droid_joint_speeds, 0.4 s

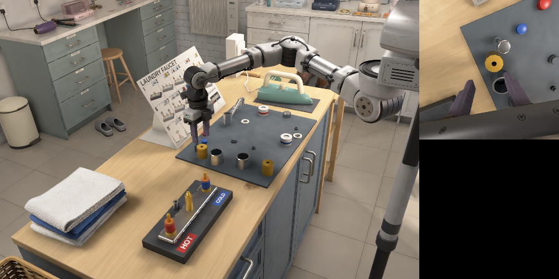R joints 29 100 -94 90 -79 86 68, 773 152 112, -1 0 -100, -13 -99 0, 51. Torso joints 676. Base. Camera 106 1108 838, 46 -70 -54, -85 -52 -5

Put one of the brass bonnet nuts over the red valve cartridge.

[0.02, -0.09, -0.11, -0.04, -0.10, -0.09, -0.05, 0.54, 0.000, 0.000, 0.000, 0.000]
